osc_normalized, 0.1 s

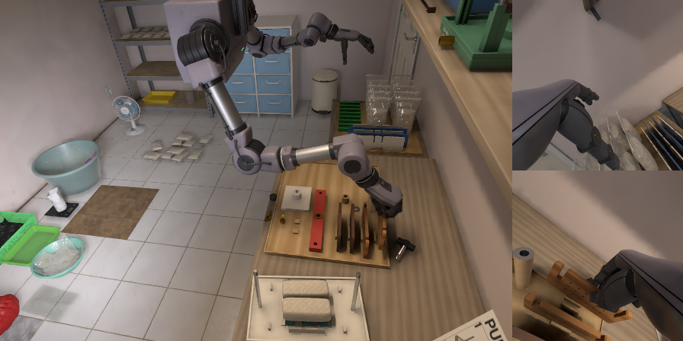R 580 -342 132, 1 0 -100, 100 -2 1, 3, tips 15 39 124, 21 57 125, 5 57 125, -12 41 57, -27 38 53. L 499 380 347, 43 0 -90, -90 0 -43, 96, tips 15 12 123, 26 -105 124, 5 -106 125, -16 -106 122, -40 -102 103. Base. Camera 425 -1119 872, -22 76 -61, 97 21 -8

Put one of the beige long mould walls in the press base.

[0.027, -0.038, 0.147, -0.001, 0.000, -0.048, 1.00, 0.000, 0.000, 0.000, 0.000, 0.000, 0.000, 0.000, 0.000, 0.000, 0.000, 0.000, 0.000, -0.001, 0.005, -0.012, 0.000, 0.000, 0.000, 0.000, 0.000, 0.000, -1.00, 0.000, 0.000, 0.000, 0.000, 0.000, 0.000, 0.000, 0.000, 0.000, 0.000, 0.000, 0.000, 0.000, 0.000, 0.000, 0.000, 0.000, 0.000]
